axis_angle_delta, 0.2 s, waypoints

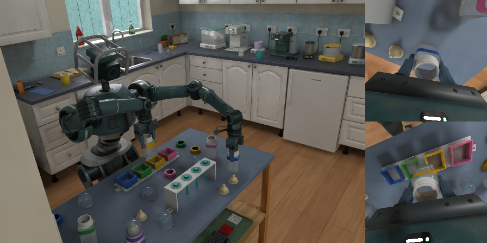R 289 9 154, 1 0 -100, 8 100 0, 55. L 621 257 75, 0 0 -100, -28 96 0, 55. Base. Camera 1285 -835 867, -61 67 -42, 76 65 -6

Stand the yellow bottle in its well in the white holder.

right position: -0.8 3.1 -0.9; rotation: 0.07 -0.01 1.00 2.4; gripper: 5.2
left position: 0.0 0.0 0.0; gripper: 5.2
base: 0.0 0.0 0.0
